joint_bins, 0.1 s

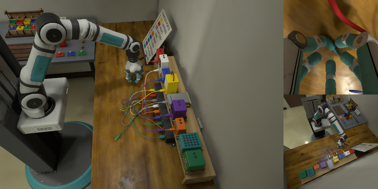R joints -22 27 98 -3 56 128, 575 196 35, 1 -4 -100, -26 -97 4, 33, tips 0 -25 147, 23 -7 147, 14 20 147, -14 20 147, -23 -7 146. Torso joints 470. Base. Camera 509 -632 906, 9 62 -78, 99 -13 1

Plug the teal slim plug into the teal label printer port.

129 127 129 128 127 127 55 128 128 128 128 128 128 128 128 128 128 128 128 128 128 128 128 128 128 128
